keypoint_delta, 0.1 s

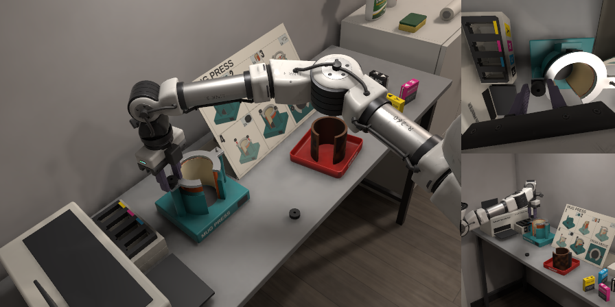R -216 653 658, 0 100 1, 55 -1 84, 36. Base. Camera 816, -8 66 74, 99 12 0

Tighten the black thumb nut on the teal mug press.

R499501500531499490473500509 B500500500
